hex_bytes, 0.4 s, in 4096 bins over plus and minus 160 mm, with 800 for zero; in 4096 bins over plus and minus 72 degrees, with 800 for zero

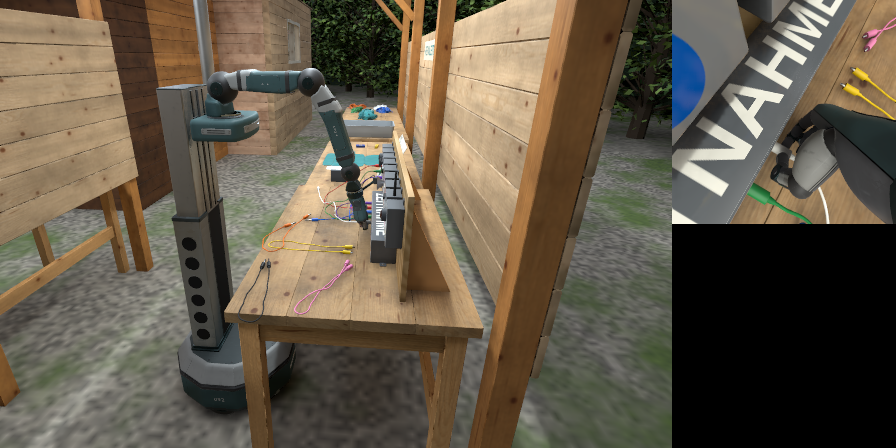R 132 636 1488, 33 77 55, -8 60 -79, 1, tips 17 36 106, 18 58 108, 6 46 62. Base. Camera 1509, 0 39 92, 100 -1 0

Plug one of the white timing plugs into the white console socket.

800800800800800800ED07DD7218607D58E98628007F1810800800800
